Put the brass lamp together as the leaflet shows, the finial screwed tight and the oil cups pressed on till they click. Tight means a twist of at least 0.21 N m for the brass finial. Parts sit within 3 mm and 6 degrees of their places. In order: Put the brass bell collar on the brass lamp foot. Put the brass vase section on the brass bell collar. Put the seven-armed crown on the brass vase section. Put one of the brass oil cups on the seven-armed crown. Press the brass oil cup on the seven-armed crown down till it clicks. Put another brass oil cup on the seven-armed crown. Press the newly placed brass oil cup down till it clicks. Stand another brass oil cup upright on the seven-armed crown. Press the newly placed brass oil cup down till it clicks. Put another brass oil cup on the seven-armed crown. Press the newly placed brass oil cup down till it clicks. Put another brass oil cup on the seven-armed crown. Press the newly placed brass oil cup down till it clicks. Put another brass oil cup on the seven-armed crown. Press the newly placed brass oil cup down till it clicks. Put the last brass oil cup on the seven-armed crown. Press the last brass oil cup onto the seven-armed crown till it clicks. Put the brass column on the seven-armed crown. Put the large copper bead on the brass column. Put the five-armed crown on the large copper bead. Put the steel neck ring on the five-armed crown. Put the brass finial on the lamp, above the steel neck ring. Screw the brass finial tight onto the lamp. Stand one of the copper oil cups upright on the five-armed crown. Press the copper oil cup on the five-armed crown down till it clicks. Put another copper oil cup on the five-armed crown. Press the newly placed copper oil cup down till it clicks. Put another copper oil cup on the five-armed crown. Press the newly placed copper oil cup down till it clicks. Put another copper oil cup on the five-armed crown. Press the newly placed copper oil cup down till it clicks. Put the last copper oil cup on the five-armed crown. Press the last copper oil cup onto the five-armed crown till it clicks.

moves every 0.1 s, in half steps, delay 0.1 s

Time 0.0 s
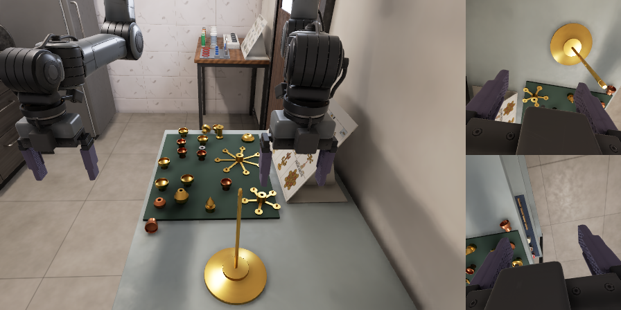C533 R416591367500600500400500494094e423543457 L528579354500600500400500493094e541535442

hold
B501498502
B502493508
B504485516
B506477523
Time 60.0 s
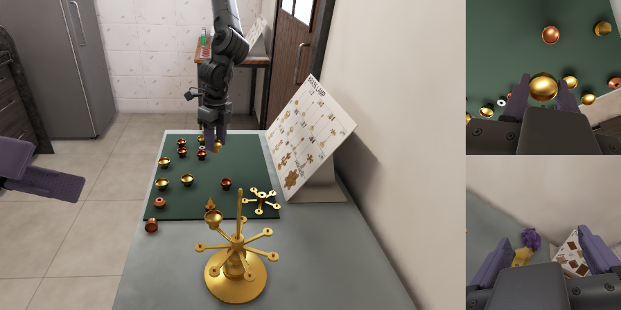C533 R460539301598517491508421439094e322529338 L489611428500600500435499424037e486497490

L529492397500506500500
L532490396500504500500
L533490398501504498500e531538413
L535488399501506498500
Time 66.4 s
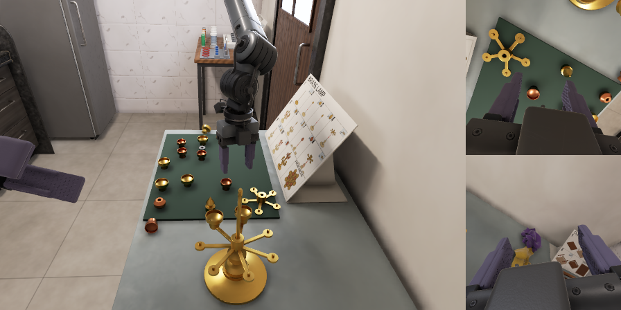C533 R460538301598517491508421439094e322528338 L502609409501599489405498468058e493500480

L480508603493526497500
L478510602492524498500
L477512604494524499500
L478514602495524497500
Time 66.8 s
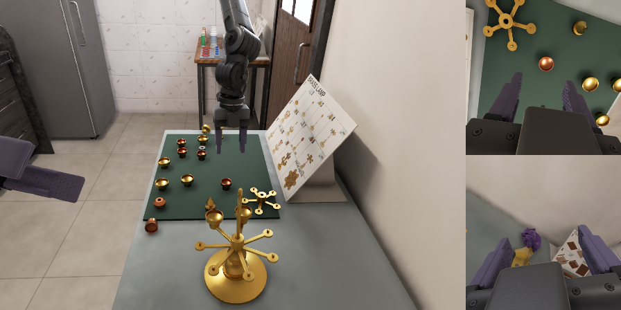C533 R460538301598517491508421439094e322528338 L498611432500599484401498488058e486488495

L476514602495524497500
L475514603495522497500
L475516603495520497500
L475518603495520497500
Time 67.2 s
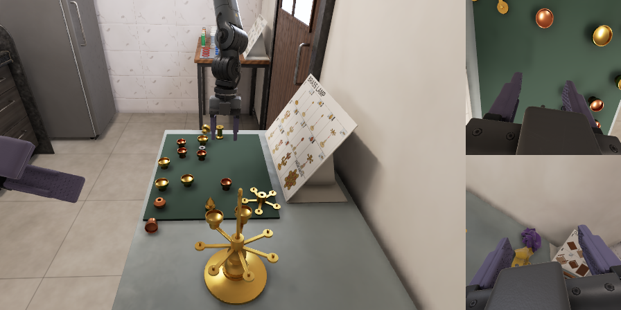C533 R460538301598517491508421439094e322528338 L492614455499598480400500505058e481479503

L475518603495520497500
L473518602496518500500
L474518601496516498500
L474518601496516498500
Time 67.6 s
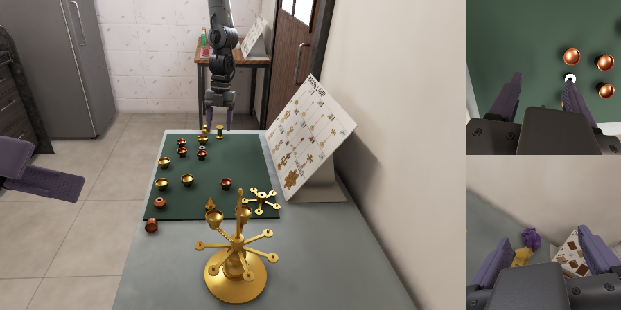C533 R460538301598517491508421439094e322528338 L486619481497597476402502521058e479476506

L472518604496516498500
L475518603496516498500
L473520602496514498500
L474520601496514498500
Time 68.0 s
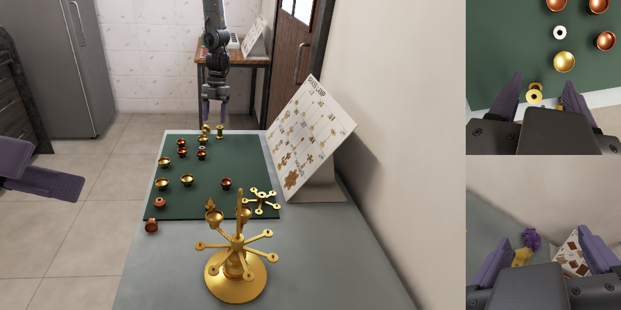C533 R460538301598517491508421439094e322528338 L481622501495596474405504531058e476479506

L472520600498514499500e487542494
L477518589498512499500
L483516572496508498500
L485514550498504499500
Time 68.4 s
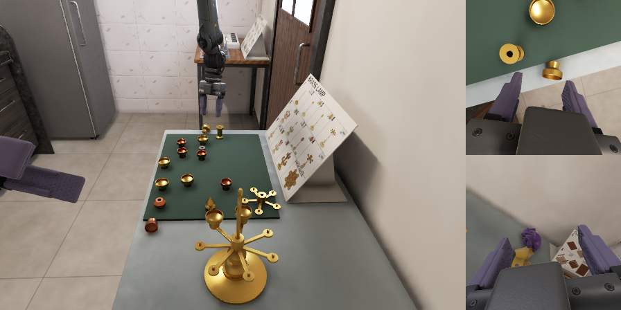C533 R460538301598517491508421439094e322529338 L476626521493596472408505540058e472490505

L491512524501504498500
L498508508
hold
hold
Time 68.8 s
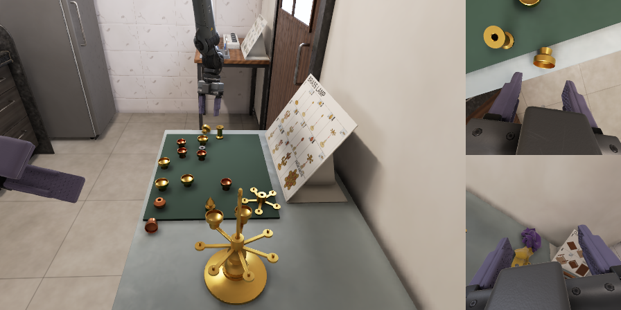C533 R460538301598517491508421439094e322529338 L475628524493596472409506541058e469493505

hold
hold
hold
L502500501
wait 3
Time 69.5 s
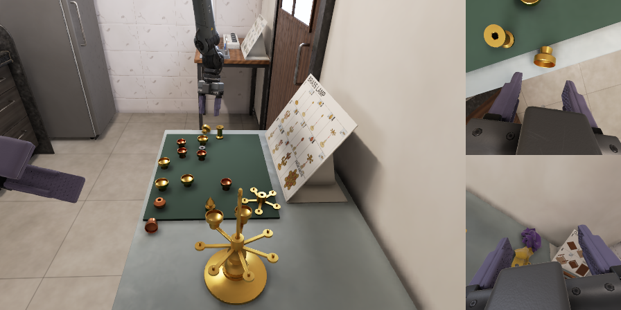C533 R460538301598517491508421439094e322529338 L475628524493596472409506541058e470493505

L495522487
L492542474502500501500
L490556466
L493554472503502499500
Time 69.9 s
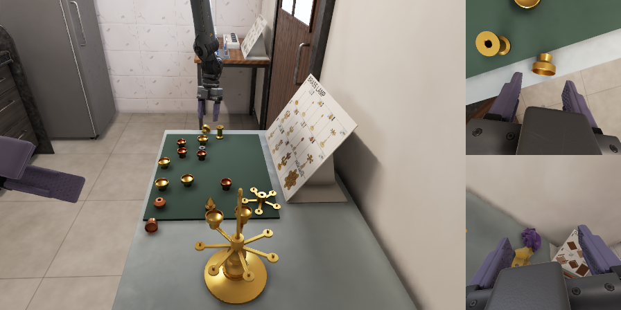C533 R460538301598517491508421439094e322529338 L474637519493596473409505541058e468500502

L493542481
L498526490
L498512499
hold
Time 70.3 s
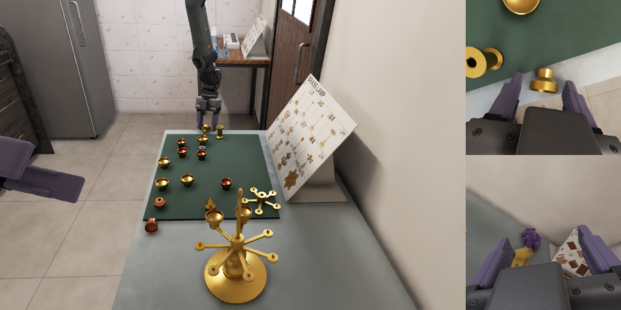C533 R460538301598517491508421439094e322529338 L473642517493596474409505542058e465506499

hold
L501500498500500500460
L500500500500500500460
L500500500500500500460
hold
L500500500500500500460
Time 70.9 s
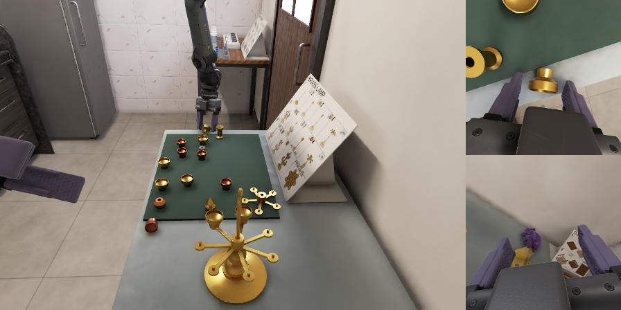C533 R460539301598517491508421439094e322529338 L473642517493596474409505542047e465506499

L500500500500500500460
hold
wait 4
L502478496501502498500
L501456489504504495500
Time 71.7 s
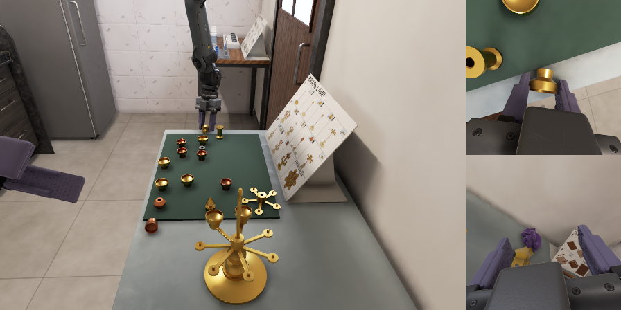C533 R460539301598517491508421439094e322529338 L473642517493596474410505542038e467504500

L503442470506508492500
L500442440508512488500
L499448420511514487500
L497456410510514489500
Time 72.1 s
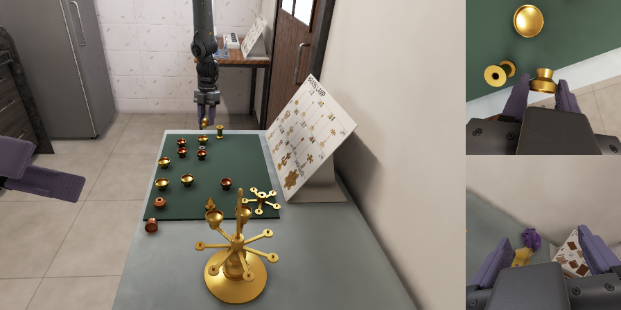C533 R460538301598517491508421439094e322529338 L473630507499598481413509549038e475485506

L497462403508514488500
L498468402509514486500
L498472402509514486500
L499472400509512486500
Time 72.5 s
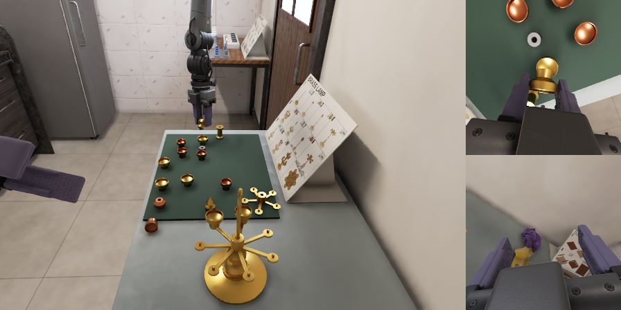C533 R460539301598517491508421439094e322529338 L473621486507599488421513559038e477478507

L501474401509512486500
L499476400511514487500
L499478400510514489500
L499480400508512488500e512538479
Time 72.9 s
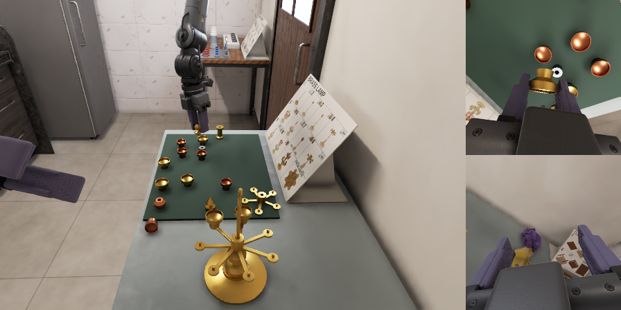C533 R460539301598517491508421439094e322529338 L472616464516598494429516568038e478482505

L498480402509512486500
L500480398509512486500
L500482398511512487500
L499482400511512487500
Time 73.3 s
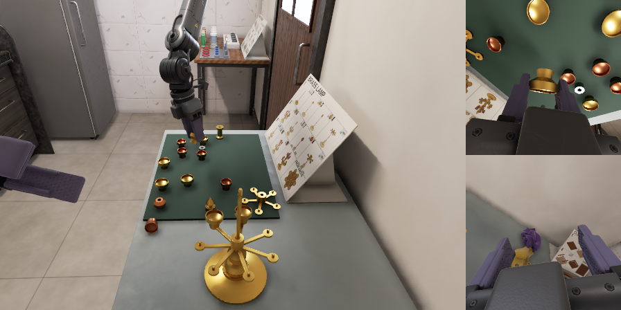C533 R460538301598517491508421439094e322529338 L472611441526597499437518576038e480493498

L500480398509512486500
L503482397509514486500
L504482398510514489500
L506482399510512489500
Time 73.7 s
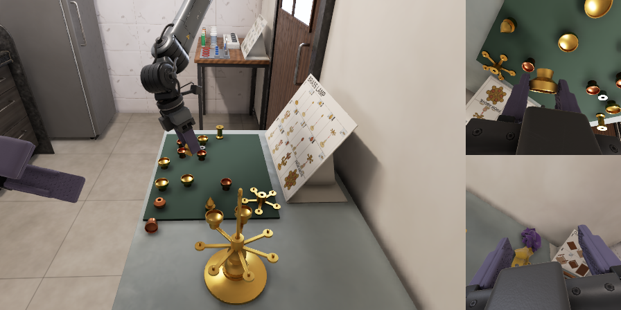C533 R460538301598517491508421439094e322529338 L472607419535594503447517583038e482508486

L505484401509512486500
L509484398509512486500
L512482397509512486500
L511484399510512489500
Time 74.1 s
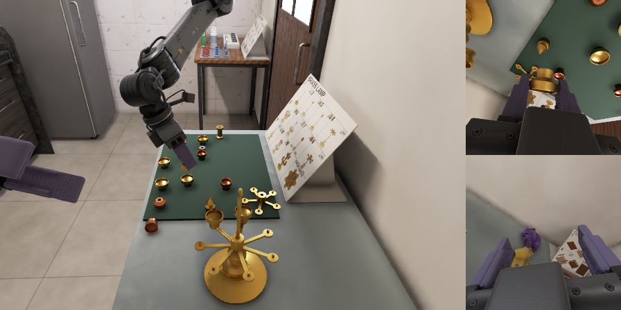C533 R460538301598517491508421439094e322529338 L474603396545589506457516589038e483521467

L516484397508512488500
L520486399509512486500
L523488400509514486500
L529490401510514489500
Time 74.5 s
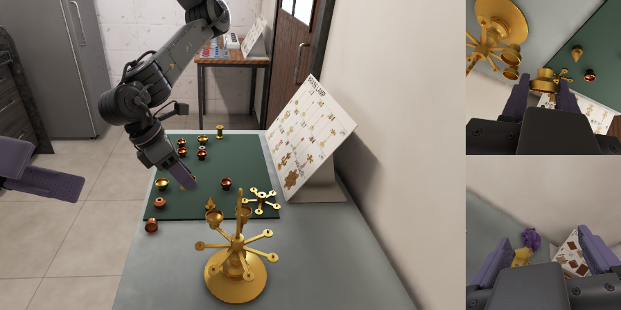C533 R460538301598517491508421439094e322529338 L477600373554584507467513594038e481528446

L538492403510512489500
L547494407509512486500
L560500416509514486500
L571506425508514488500
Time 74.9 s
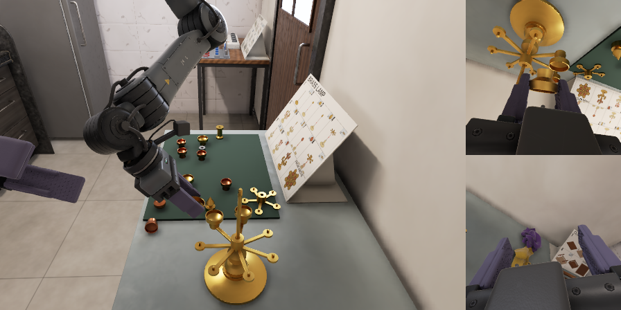C533 R460538301598517491508421439094e322529338 L486599352562578508478508597038e481529427

L578510433508514488500
L580512439509514486500
L572512446508512488500
L559510455507510490500
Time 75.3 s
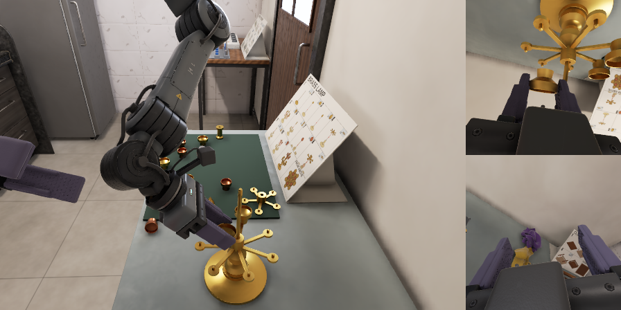C533 R460538301598517491508421439094e322529338 L504601337571571506488503599038e482524412

L538510472505508494500
L518510486502506496500
L506508496
hold
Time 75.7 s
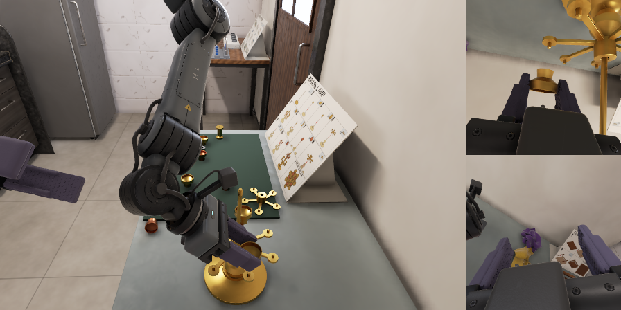C533 R460539301598517491508421439094e322529338 L511604331574567505493500600038e482522407

hold
hold
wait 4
L498500499
hold
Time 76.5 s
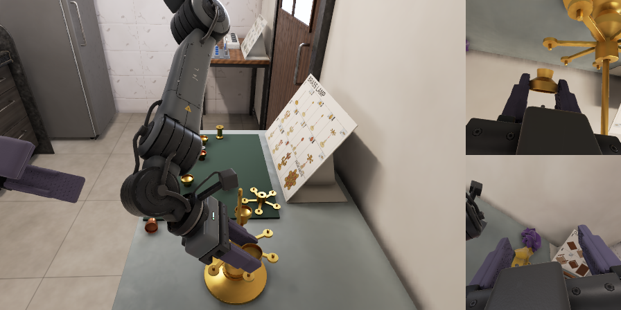C533 R460538301598517491508421439094e322529338 L511604331574567505493500600038e482522407

hold
hold
L501518503
L501536503
L499540502
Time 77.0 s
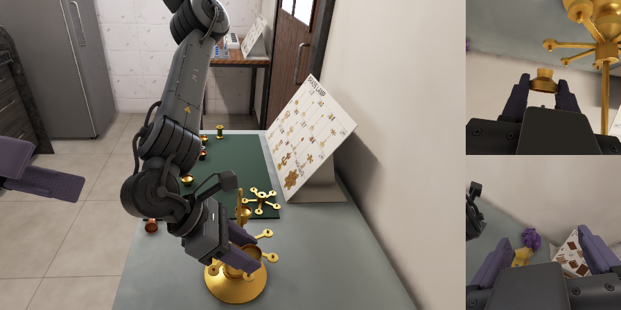C533 R460538301598517491508421439094e322529338 L511607332574567505493500600038e480523405

L498532499500500500500
L499524502
L498516499
hold
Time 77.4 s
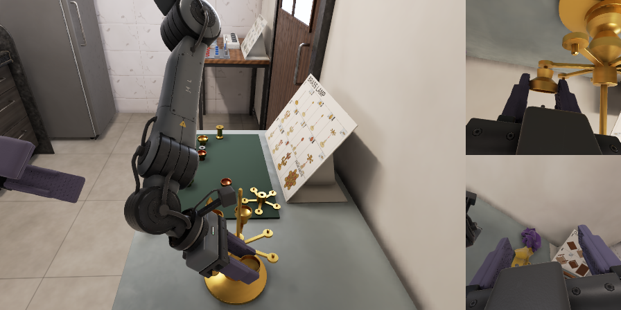C533 R460538301598517491508421439094e322529338 L511613332574567505493500600038e477524402

L500502500
hold
hold
L500500500500500500510
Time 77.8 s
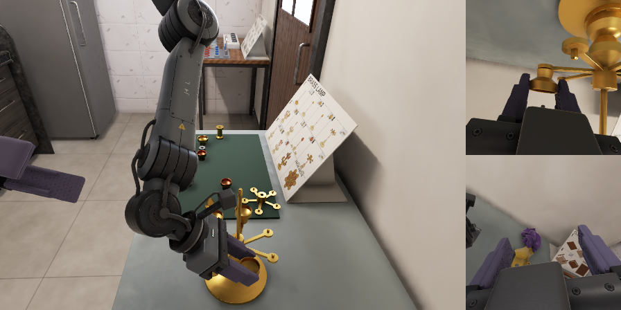C533 R460539301598517491508421439094e322529338 L511614332574567505493500600038e476524402

L500500500500500500509
hold
hold
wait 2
L498496499
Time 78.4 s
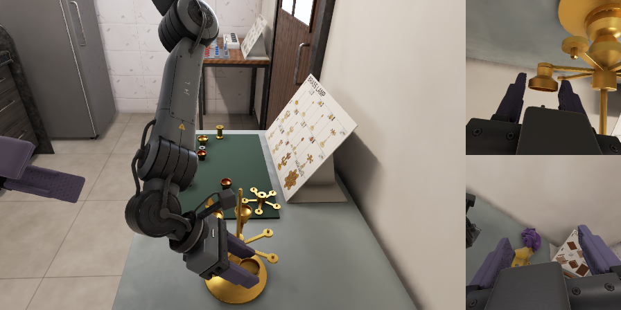C533 R460539301598517491508421439094e322529338 L511614332574567505493500600047e476524402

L483476499501500503500
L470460499501500507500
L480470499500500518500
L496490500497500530500
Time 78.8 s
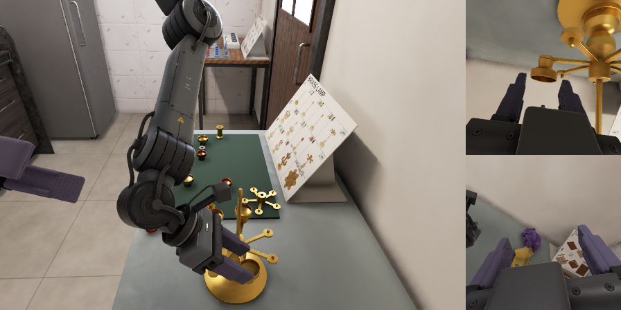C533 R460538301598517491508421439094e322529338 L506608331571570505494500600047e479524407

L506500501497500534500
L508502502497500534500
L504500500497500534500
L506500501499500535500
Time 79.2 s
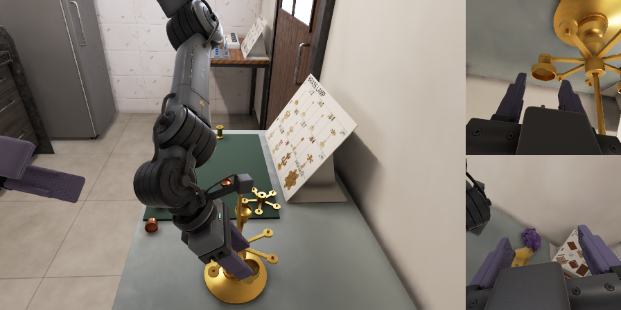C533 R460538301598517491508421439094e322529338 L507608331551586503493500600047e477528413

L504500500497500534500e469518501
L504500500497500534500
L504500502497500534500
L506498501497500534500
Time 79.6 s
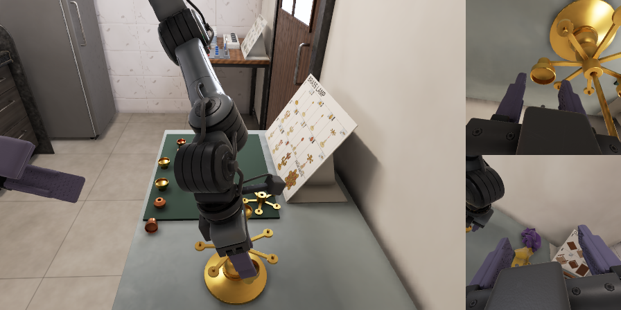C533 R460539301598517491508421439094e322529338 L509608332523597501494500600047e471531412

L504496500498500532500
L503498499499500530500
L501510498499500520500
L500522500500498509500
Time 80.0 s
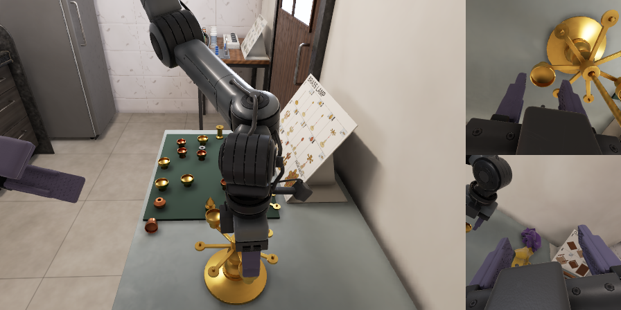C533 R460538301598517491508421439094e322529338 L509608331502600500494500600047e470528404

hold
L502500501500500500500
hold
L500500500
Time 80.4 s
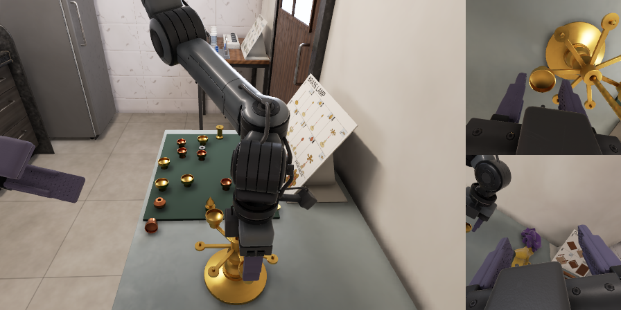C533 R460538301598517491508421439094e322529338 L509610332500600500493500600047e471528404

L498500499500500500475
hold
hold
hold
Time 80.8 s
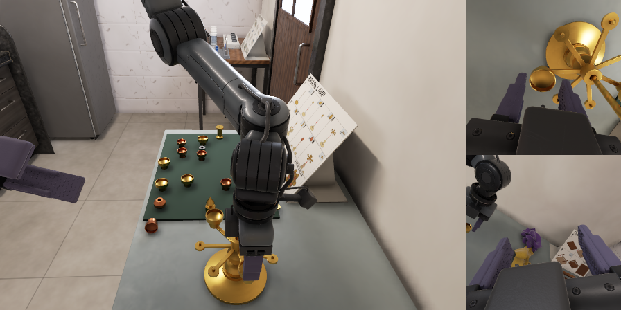C533 R460538301598517491508421439094e322529338 L509610332500600500493500600035e471528404

hold
hold
L500502500
L502516501
L502528501
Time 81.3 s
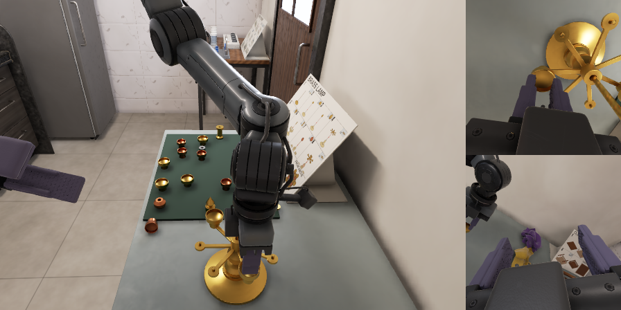C533 R460539301598517491508421439094e322529338 L509611332500600500493500600022e471527403

L500528500
L498524499
L498520499
L497520501
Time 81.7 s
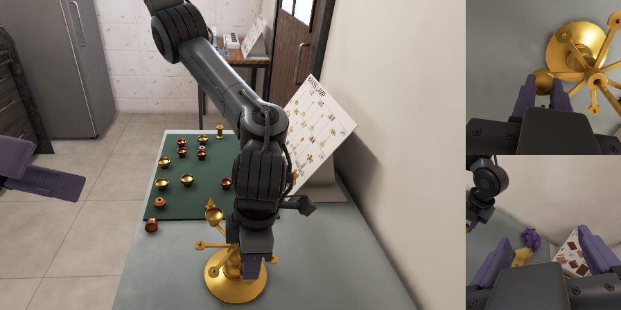C533 R460539301598517491508421439094e322528338 L510614332500600501493499600023e472526402

hold
hold
L496502500
L491486500496500498535
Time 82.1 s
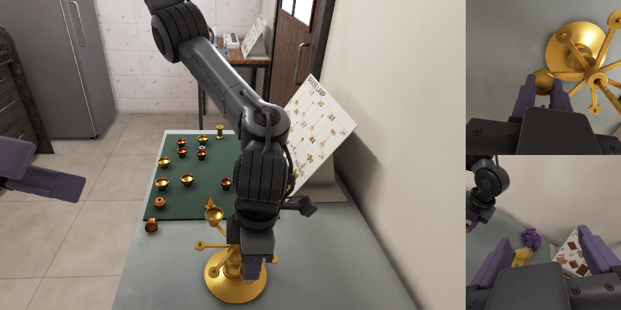C533 R460539301598517491508421439094e322529338 L510614332499600502493498600023e472526402

L470480497
L448482493
L420486491
L403486489
